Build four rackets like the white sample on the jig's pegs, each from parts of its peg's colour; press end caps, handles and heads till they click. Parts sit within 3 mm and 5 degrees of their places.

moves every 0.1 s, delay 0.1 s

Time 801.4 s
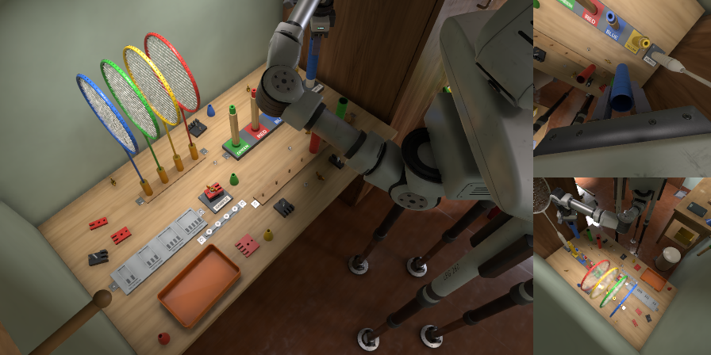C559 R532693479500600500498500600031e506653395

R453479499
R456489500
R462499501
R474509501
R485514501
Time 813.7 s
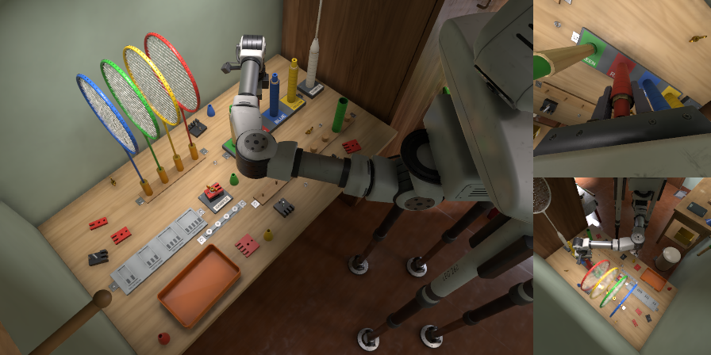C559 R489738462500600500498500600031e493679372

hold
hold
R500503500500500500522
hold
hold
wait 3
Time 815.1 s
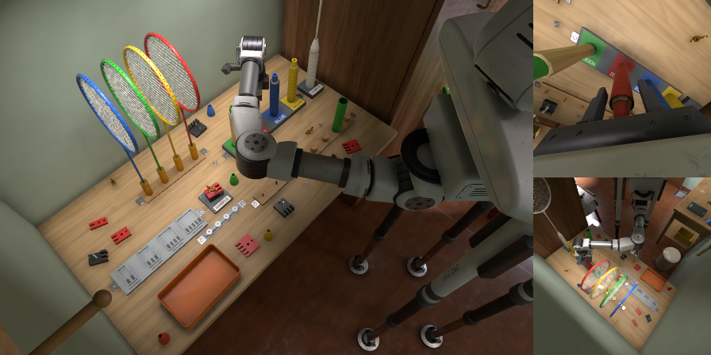C559 R489738462499600500498500600053e493680372

R503482500
R508477499
R520474499
R531476500
R544480500
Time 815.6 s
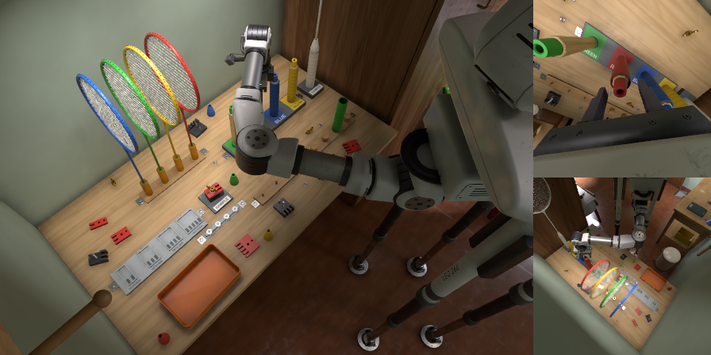C559 R495728462499600500498500600053e494675372

R552484501
R557490501
R558495502
R558500502
R558503502
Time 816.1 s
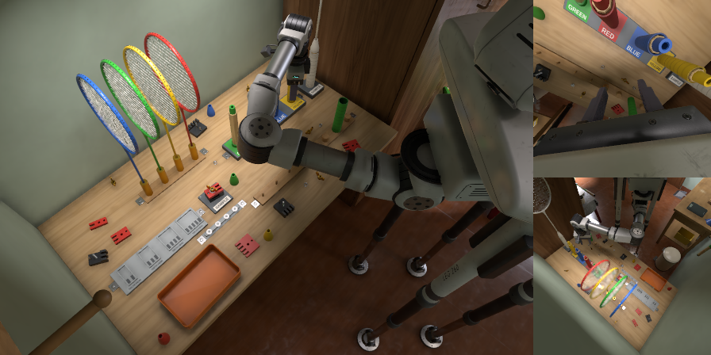C559 R522722463499600500498500600053e495670376

R558507502
R557511501
R555517501
R550521501e510512529
R540526501e508515524
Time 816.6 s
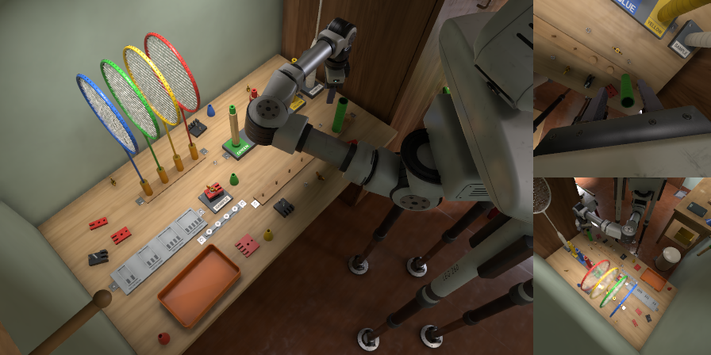C559 R551728464499600500498500600053e499669388

R529529501
R517529501
R507526500
R502519500
R500513500
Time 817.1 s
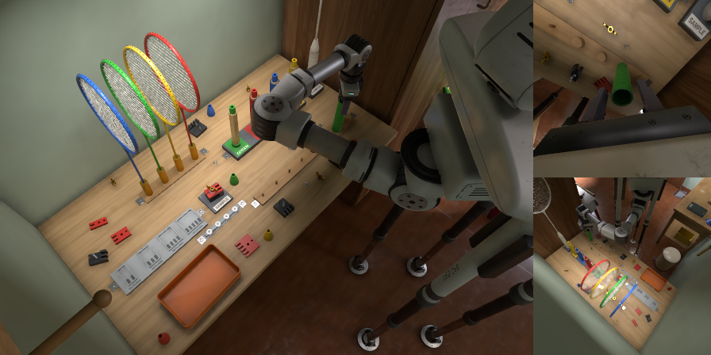C559 R561742464499600500498500600053e502676397

hold
R500502500
hold
hold
R499500500500500500473
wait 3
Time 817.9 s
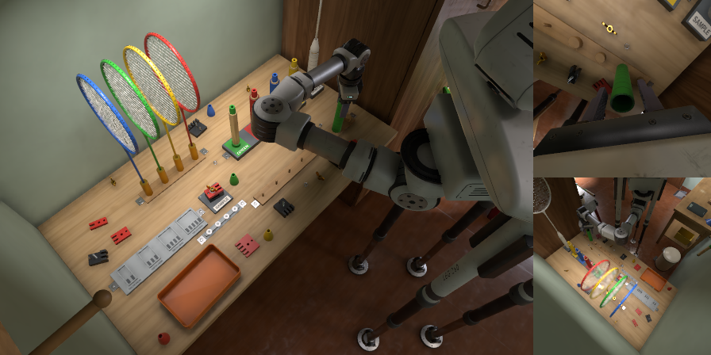C559 R561744464499600500498500600053e502678397

hold
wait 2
R500500500500500500493
R500499500500500500504
R500495500
R500489500
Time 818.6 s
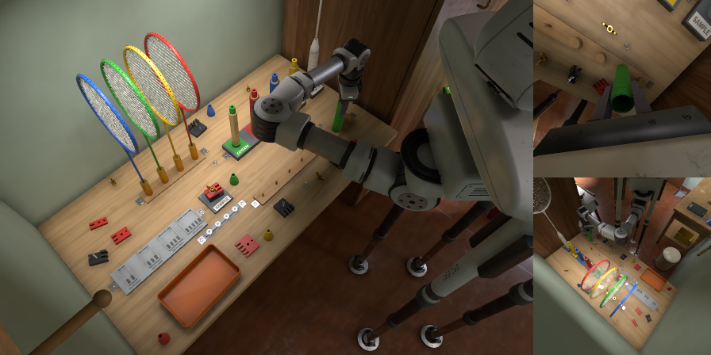C559 R561744464499600500498500600031e502678397

R500479500
R500471500
R500468500
R500469500
R500475500
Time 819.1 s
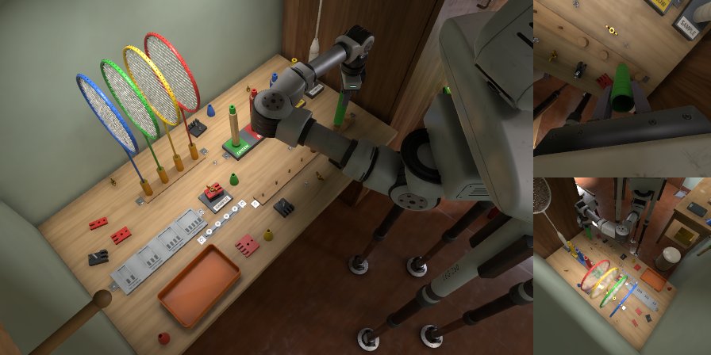C559 R561731464499600501498499600031e502672396

R500483500
R501492500
hold
hold
hold
R494497499
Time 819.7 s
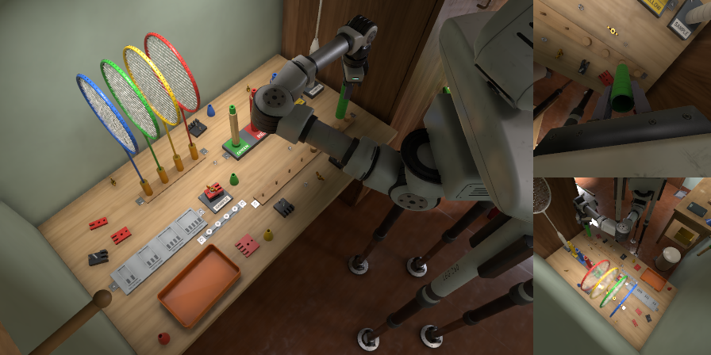C559 R562725464499600500498500600031e502668396

R486494497
R474488494
R464483492
R456478490
R453476490
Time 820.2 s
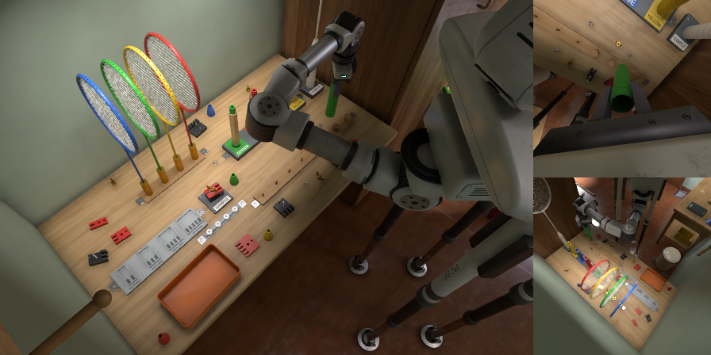C559 R550720461499600501498499600031e499667389

R452475490
R453474491e494495473
R453473491
R453472491
R453471491
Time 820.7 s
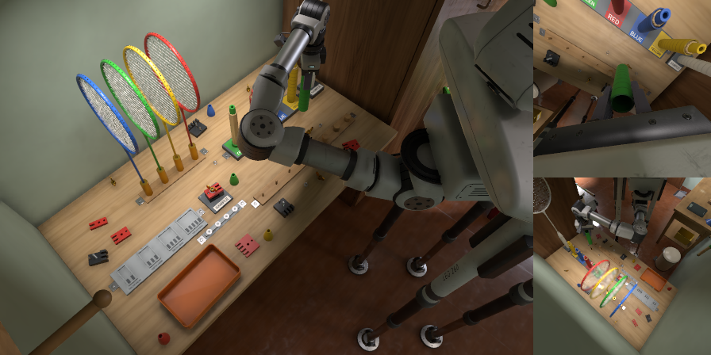C559 R526706456500600500498500600031e496664374

R454472491e503477480
R454472491e505474482
R454472491
R453474491
R451477489
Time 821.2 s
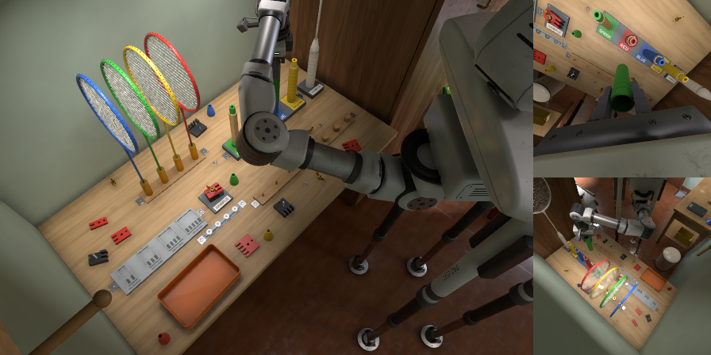C559 R502692451500600500498500600031e497655364

R451481489
R452486489
R456494490
R463502492
R474510495
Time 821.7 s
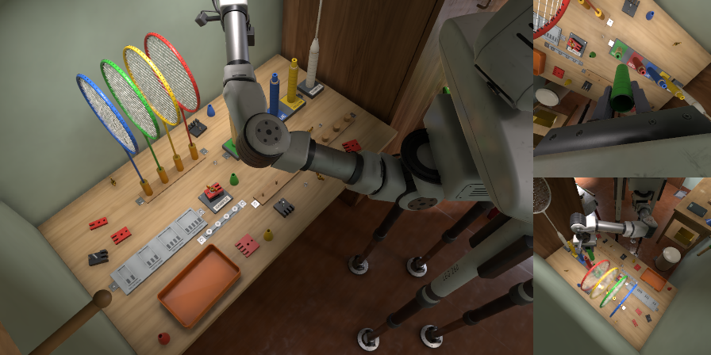C559 R478685446500600500498500600031e497653362

R485514497
R494513499
R498509500
R500505500
hold
